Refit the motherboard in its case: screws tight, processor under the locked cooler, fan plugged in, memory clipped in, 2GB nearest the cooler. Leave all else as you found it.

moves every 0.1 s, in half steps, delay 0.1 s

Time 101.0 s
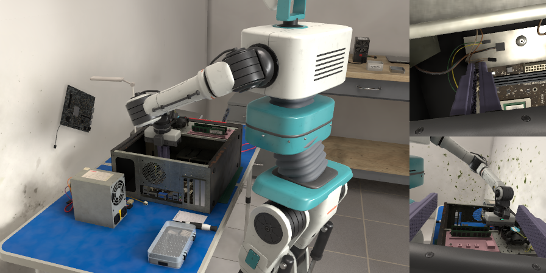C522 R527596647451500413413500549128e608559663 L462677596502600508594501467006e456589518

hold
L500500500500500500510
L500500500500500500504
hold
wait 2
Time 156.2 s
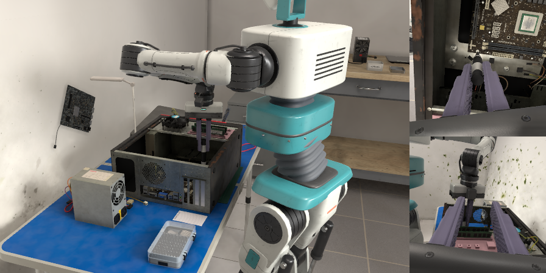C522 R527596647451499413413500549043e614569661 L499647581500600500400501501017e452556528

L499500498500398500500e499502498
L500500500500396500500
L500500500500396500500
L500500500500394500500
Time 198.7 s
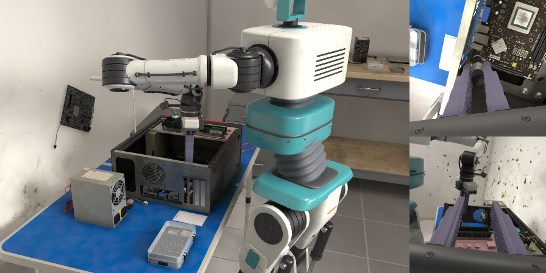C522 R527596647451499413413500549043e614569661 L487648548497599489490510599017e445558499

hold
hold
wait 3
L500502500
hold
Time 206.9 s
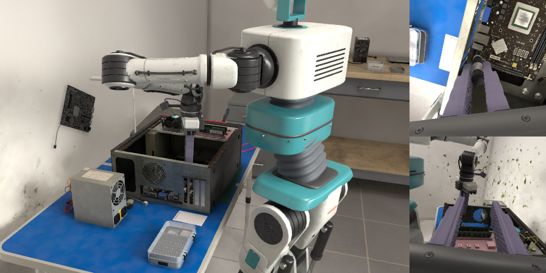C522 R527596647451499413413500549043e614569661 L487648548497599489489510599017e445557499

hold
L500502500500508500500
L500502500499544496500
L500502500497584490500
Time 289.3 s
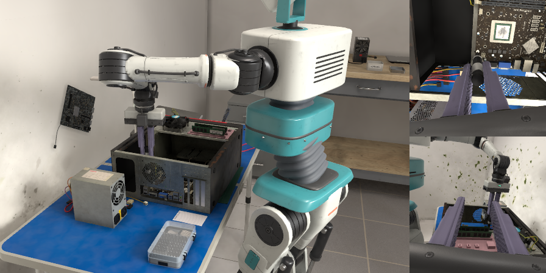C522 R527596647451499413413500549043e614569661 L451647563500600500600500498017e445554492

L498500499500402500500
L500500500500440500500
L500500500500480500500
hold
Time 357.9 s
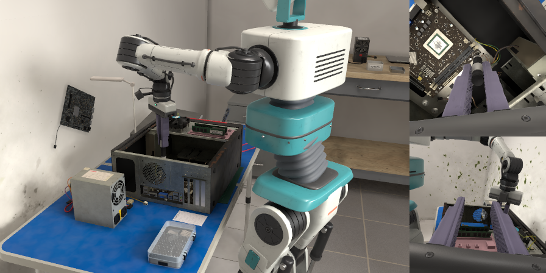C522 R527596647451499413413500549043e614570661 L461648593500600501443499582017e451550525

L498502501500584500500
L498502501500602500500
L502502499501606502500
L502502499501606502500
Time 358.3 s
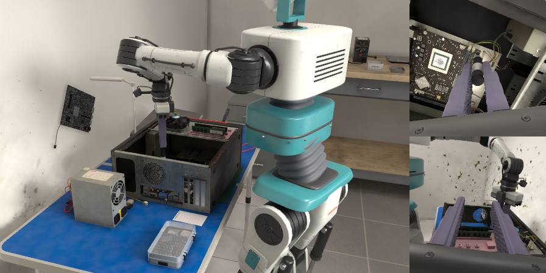C522 R527596647451499413413500549043e614570661 L461649594501600500492500600017e450552525

L500502500500604500500e501502502
L500502500500604500500
L500500500500606500500
L500500500500606500500
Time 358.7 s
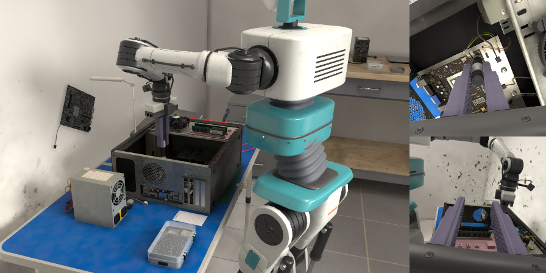C522 R527596647451499413413500549043e614570661 L461649594500600501566499575017e450553525

L502502499500606500500
L502502499500606500500
L502500499500604500500e501500502
L502500499500604500500
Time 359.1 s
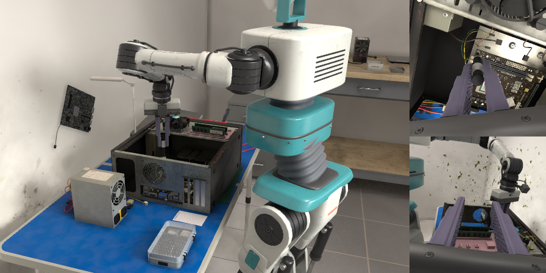C522 R527596647451499413413500549043e614570661 L461649594500600501600500504017e450554524

L502502499500606500500
L499502498500606500500
L502500499498604501500
L500502500498604501500
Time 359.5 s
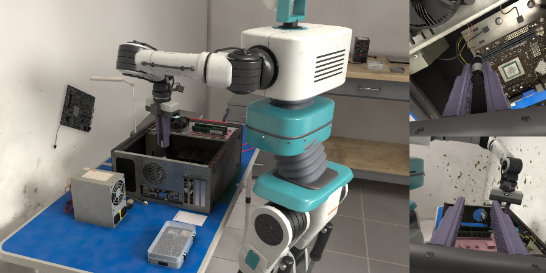C522 R527596647451499413413500549043e614570661 L461649594500600501572501431017e450555523

L500502500500606500500e501500504
L500500500500606500500
L500500500500606500500
L500502500500606500500
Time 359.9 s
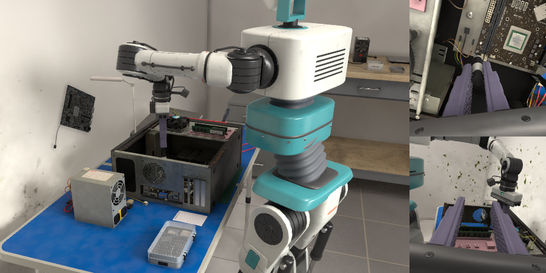C522 R527596647451499413413500549043e614569661 L461649593500600500500500400017e450555524

L498500501500604500500
L498500501500604500500
L500500500500598500500
L499500498502562499500
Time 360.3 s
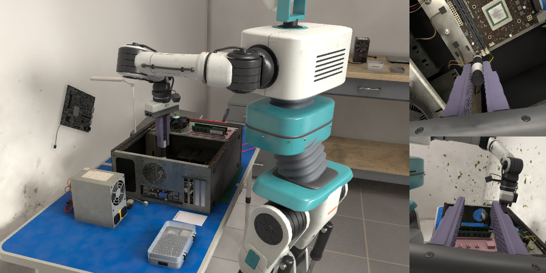C522 R527596647451499413413500549043e614569661 L461649593500600500429500430017e450556523

hold
L500500500500502500500
hold
hold
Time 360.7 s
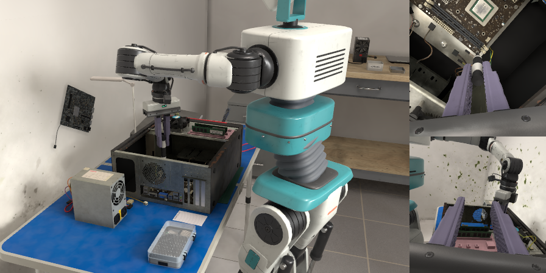C522 R527596647451499413413500549043e614569661 L461649593501600501412501452017e450557523

hold
hold
hold
Re502500499 L500494500e501490502
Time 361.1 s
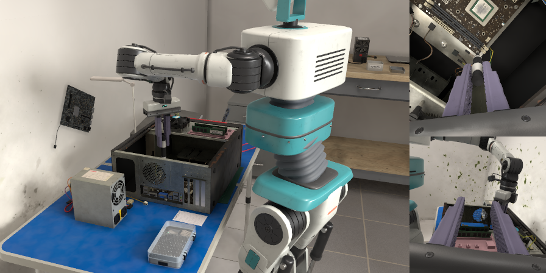C522 R527596647451499413413500549043e614569661 L461649593500600501412501452017e450557523

L500488500500494500500
L500490500500456500500
L500496500500416500500
L500500500500398500500
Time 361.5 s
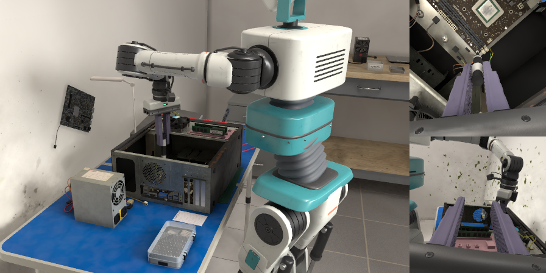C522 R527596647451499413413500549043e614570661 L461647593500600501426501433017e450555523

L502500499500394500500
Re502500499 L502500501500394500500e501492504
L499500502499396498500
L499498502499396498500
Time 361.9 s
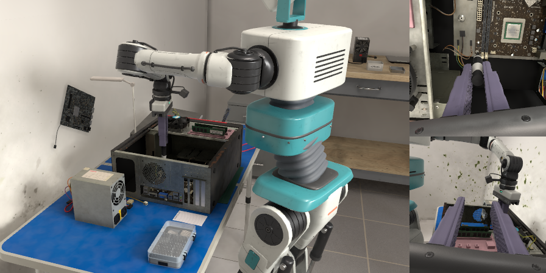C522 R527596647451499413413500549043e614570661 L461647593500600500496500400017e450554523

L501500502500394500500
L500500500500394500500
L500500500500396500500e501494502
L500500500500396500500
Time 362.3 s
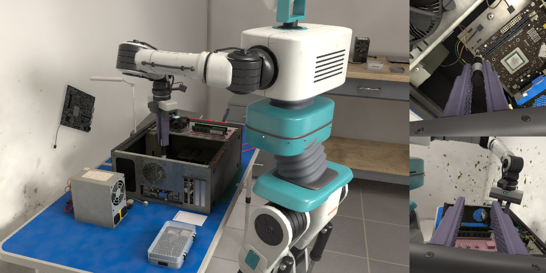C522 R527596647451499413413500549043e614570661 L461647594500600500569500428017e450554524

L501498502500394500500
L501500502500394500500
L498500501500396500500e502488501
L498500501500396500500
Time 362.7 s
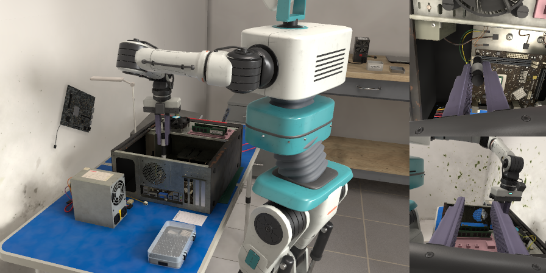C522 R527596647451499413413500549043e614569661 L461647594500600500600500500017e450553524

L502498499500394500500
L499498498500394500500
L499500498500394500500
L500500500500394500500
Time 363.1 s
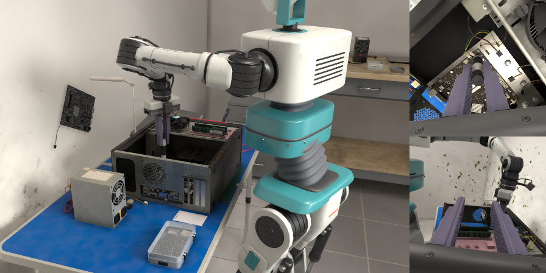C522 R527596647451499413413500549043e615571661 L461647594500600500570500572017e450552525

L500500500500396500500
L499498498500396500500
L498498499499402498500
L498500499499438498500
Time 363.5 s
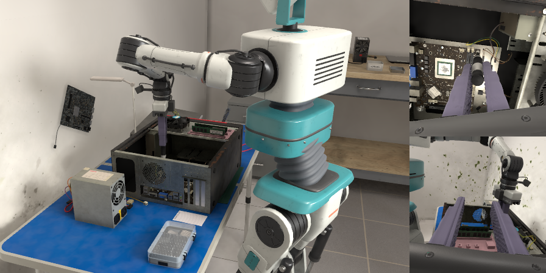C522 R527596647451499413413500549043e615571661 L461647594500600501498499600017e451551525

hold
hold
hold
L501504502
L502506501
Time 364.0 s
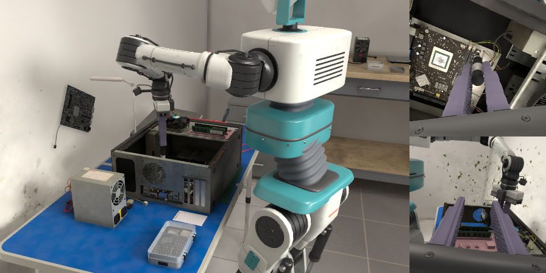C522 R527596647451499413413500549043e614571661 L461647593501600500480500598017e451551524

L500506500
L500506500
hold
L502504499501506502500
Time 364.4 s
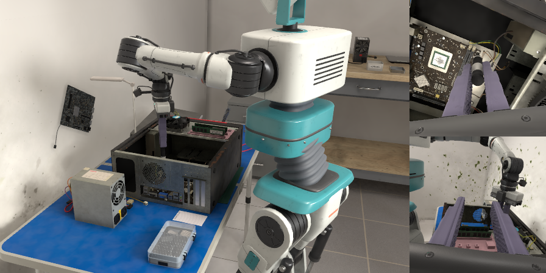C522 R527596647451499413413500549043e614571661 L461649594501600500480500598017e451551525

L502502499501544502500
L501502502500584500500
L500502500500602500500
L500502500500604500500
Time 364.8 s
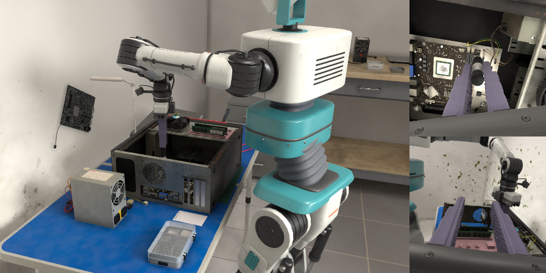C522 R527596647451499413413500549043e614571661 L461649594500600500513500599017e451552525

L502502499500606500500
L502502499500606500500
L502502499500604500500e500500500
L500502500499604498500
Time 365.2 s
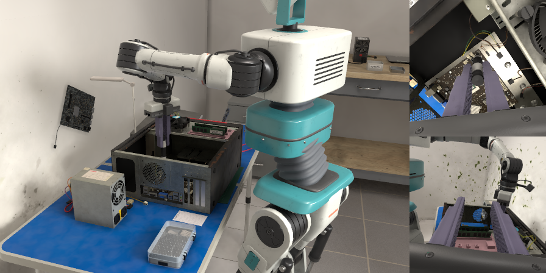C522 R527596647451499413413500549043e614571661 L461649594499600501580500560017e450554524

L500502500499606498500
L502502499500606500500
L502502499500606500500
L501502498500606500500
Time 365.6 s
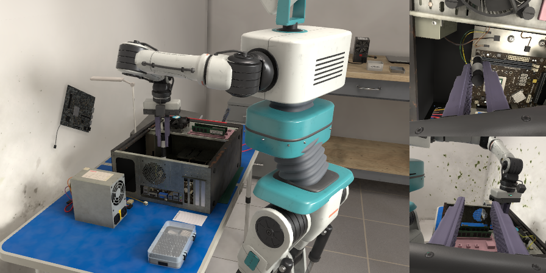C522 R527596647451499413413500549043e615571661 L461649594500600501599500484017e450555524

L501502498500604500500e500498500
L502502499498604501500
L500502500498606501500
L500502500498606501500
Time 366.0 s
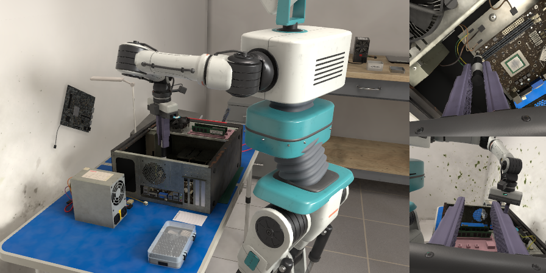C522 R527596647451499413413500549043e615571661 L461649594500600501557501418017e450555524

L499502498500604500500
L499502498500604500500
L498502499500606500500
L498502501498606501500e501500502
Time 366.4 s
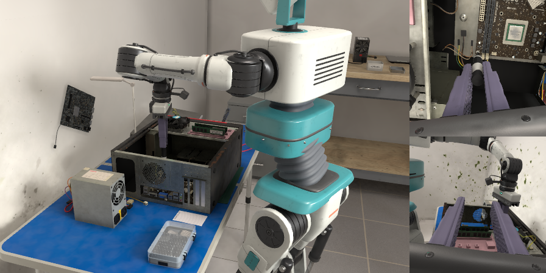C522 R527596647451499413413500549043e615571661 L462649594500600501481501402017e450556523

L500500500499606502500
L499502498501598502500
L498502499500560500500
L498500501500520500500
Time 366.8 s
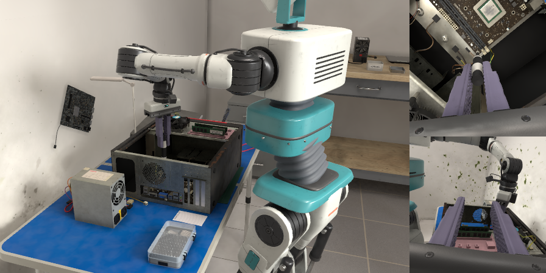C522 R527596647451499413413500549043e614570661 L462649593500600501417500444017e450557523

L500500500
hold
L500500500500500500500
hold
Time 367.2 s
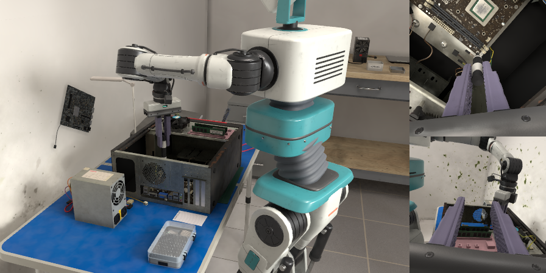C522 R527596647451499413413500549043e614570661 L461649593500600501412500452017e450557523

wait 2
L500496500
L500490500500492500500
L500490500500456500500
Re501500502 L501496502500416500500e501492504
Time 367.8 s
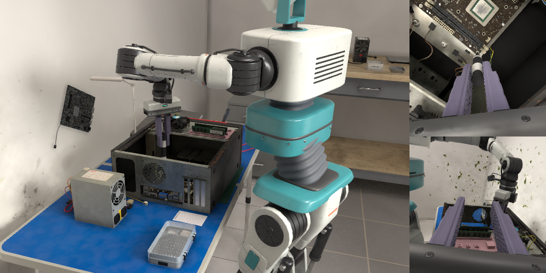C522 R527596647451499413413500549043e614570661 L461648593500600501413500450017e450556523

L499500502499398498500
L500500500499396498500
L500498500500394500500
L500500500500394500500
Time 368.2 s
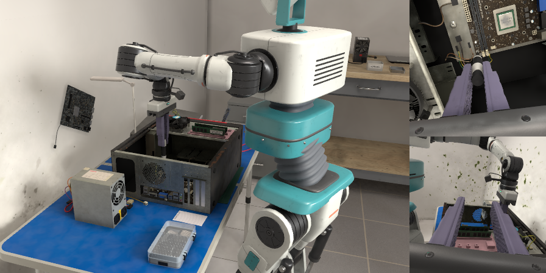C522 R527596647451499413413500549043e614570661 L461648594500600500467500406017e450556523

L501500502500396500500e501494504
Re503506497 L501500502500396500500
L501500502500394500500
L500500500500394500500e501494502
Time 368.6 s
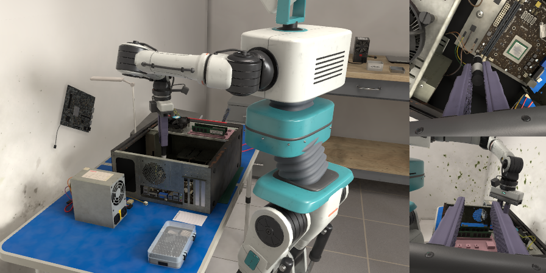C522 R527596647451499413413500549043e614570661 L461648594500600500545500411017e450555524

L500498500500396500500
L499500498502396499500
L499502498502394499500
L501498502500394500500e502488501
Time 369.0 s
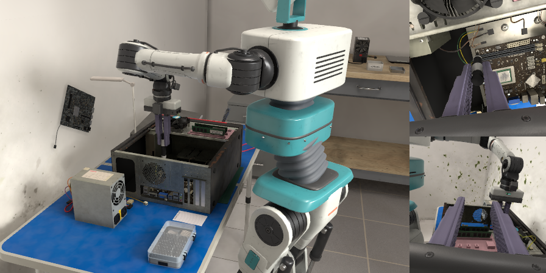C522 R527596647451499413413500549043e614570661 L461648594500600500595500470017e450554524

L498498501499394498500
L498498499499396498500
L500498500500396500500
L501502502498394501500
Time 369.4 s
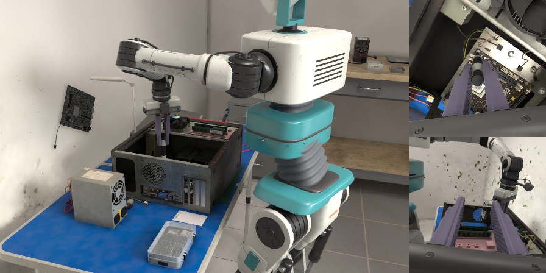C522 R527596647451499413413500549043e615571661 L461647594501600501588499548017e450553524

L501500502498394501500
L499500498500394500500e502490506
L500500500500396500500
L500500500500402500500
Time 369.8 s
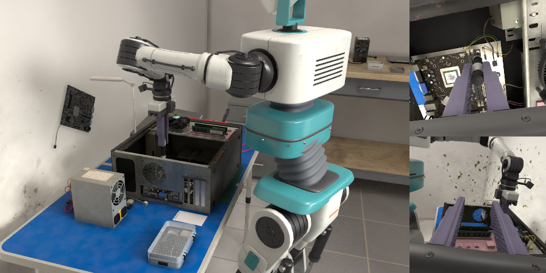C522 R527596647451499413413500549043e615571661 L461648594500600500526500597017e451551525

L501500498500440500500
L500498500500480500500
hold
hold
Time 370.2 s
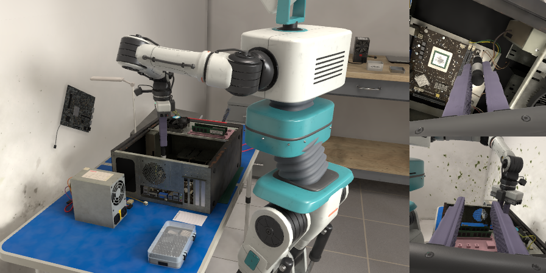C522 R527596647451499413413500549043e614571661 L461647594500600500480500598017e451551525

L500502500
L500506500
L500506500
L500506500
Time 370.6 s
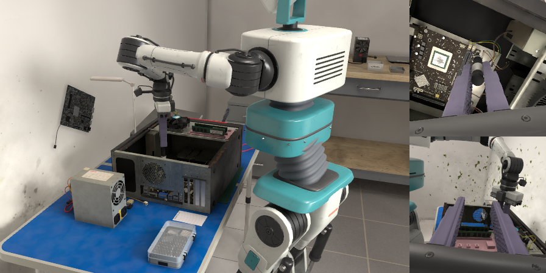C522 R527596647451499413413500549043e614571661 L461648594500600500480500598017e451551525

L500504500
L500504500500506500500
L500504500500544500500
L500502500500584500500
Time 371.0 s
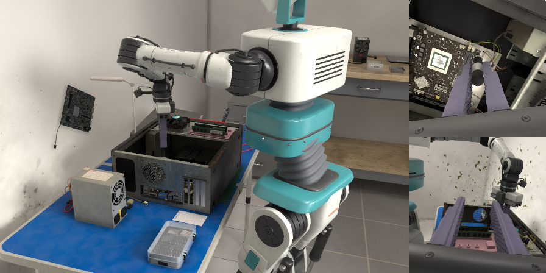C522 R527596647451499413413500549043e614571661 L461649594500600500486500599017e451552526

L499502498502602499500
L499502498502606499500e498500494
L500502500500606500500
L501502502498606501500
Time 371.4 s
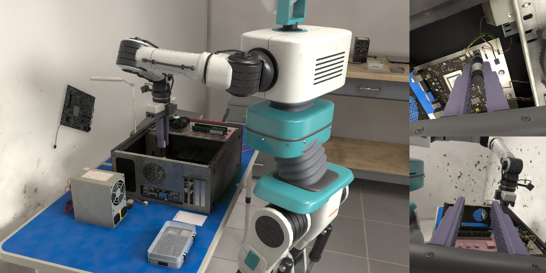C522 R527596647451499413413500549043e614571661 L461649594500600501559499581017e450552525

L500502500500606500500
L502502499500606500500
L502502499500604500500
L502502499500604500500
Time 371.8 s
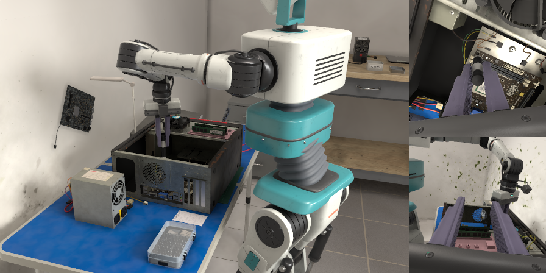C522 R527596647451499413413500549043e615571661 L461649594500600500599500514017e450554524

L501502498500606500500e499500498
L501502498500606500500
L499502498500604500500
L500502500498604501500
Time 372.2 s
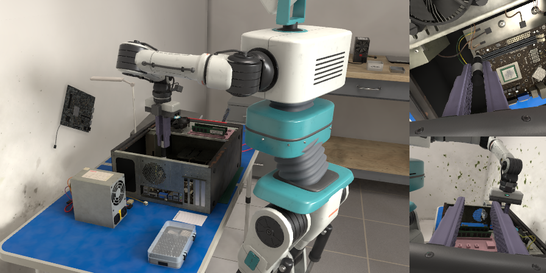C522 R527596647451499413413500549043e615571661 L461649594500600501579501439017e450554524

L500502500498606501500
L499502498500606500500
L499502498500606500500e500500500
L498502499500604500500
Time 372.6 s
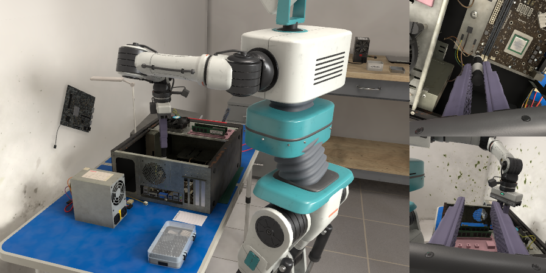C522 R527596647451499413413500549043e615571661 L461649594500600501510501401017e450556523

L498502501498604501500
L500502500499606502500
L499502498501606502500
L498502499500598500500
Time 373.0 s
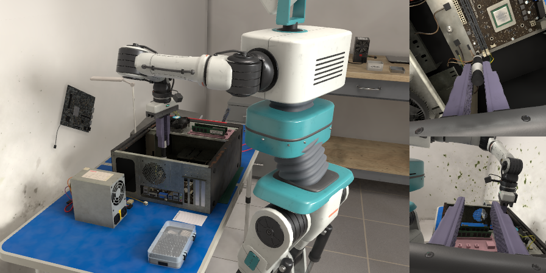C522 R527596647451499413413500549043e615571661 L462649594500600500436500424017e450557524

L498502499500560500500
hold
hold
L498502499500500500500
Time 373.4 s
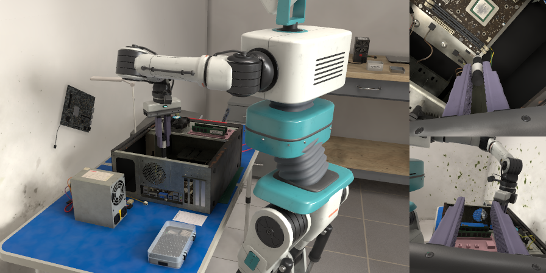C522 R527596647451499413413500549043e615571661 L461649593500600501412501452017e450557523

hold
hold
hold
hold
